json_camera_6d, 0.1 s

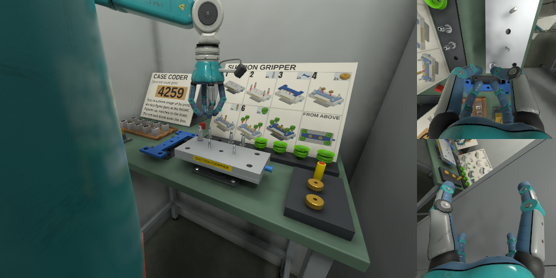R 425 10 -140, -13 -24 96, 97 -25 7, 126, tips 0 -73 123, 72 0 123, 0 72 123, -72 0 123. L -3 -74 458, -1 92 39, 25 38 -89, 24, tips 0 19 123, 19 0 123, 0 -19 123, -19 0 123. Base. Head 59 23. Camera 254, 0 -92 -40
{"right": {"position": [0.425, 0.010, -0.140], "rotation": [-0.226, -0.938, -0.262, 0.965, -0.252, 0.069], "gripper": 0.126, "thumb": [0.000, -0.073, 0.123], "index": [0.072, 0.000, 0.123], "middle": [0.000, 0.072, 0.123], "ring": [-0.072, 0.000, 0.123]}, "left": {"position": [-0.003, -0.074, 0.458], "rotation": [0.969, -0.092, 0.227, 0.245, 0.383, -0.891], "gripper": 0.024, "thumb": [0.000, 0.019, 0.123], "index": [0.019, 0.000, 0.123], "middle": [0.000, -0.019, 0.123], "ring": [-0.019, 0.000, 0.123]}, "base": [0.000, 0.000, 0.000], "head": [1.030, 0.409]}

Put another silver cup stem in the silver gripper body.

{"right": {"position": [0.426, 0.010, -0.139], "rotation": [-0.226, -0.938, -0.262, 0.965, -0.251, 0.069], "gripper": 0.126, "thumb": [0.000, -0.073, 0.123], "index": [0.072, 0.000, 0.123], "middle": [0.000, 0.072, 0.123], "ring": [-0.072, 0.000, 0.123]}, "left": {"position": [0.039, -0.073, 0.479], "rotation": [0.970, -0.090, 0.228, 0.245, 0.384, -0.890], "gripper": 0.025, "thumb": [0.000, 0.019, 0.123], "index": [0.019, 0.000, 0.123], "middle": [0.000, -0.019, 0.123], "ring": [-0.019, 0.000, 0.123]}, "base": [0.000, 0.000, 0.000], "head": [1.029, 0.409]}
